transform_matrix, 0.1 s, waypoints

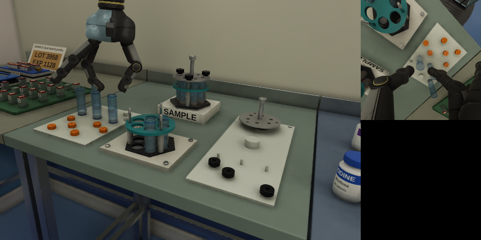R 510 -152 114, -2 4 -100, -37 93 5, 32, tips 0 -29 175, 30 125 157, 0 27 178, -30 124 157. Camera -119 -462 295, 91 18 -37, 21 -98 4
matrix: -0.931 -0.365 -0.023 0.510 -0.366 0.930 0.044 -0.152 0.006 0.049 -0.999 0.114; gripper: 0.032; thumb: 0.000 -0.029 0.175; index: 0.030 0.125 0.157; middle: 0.000 0.027 0.178; ring: -0.030 0.124 0.157

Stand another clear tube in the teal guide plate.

matrix: -0.931 -0.365 -0.023 0.511 -0.366 0.930 0.044 -0.151 0.005 0.050 -0.999 0.089; thumb: 0.000 -0.028 0.175
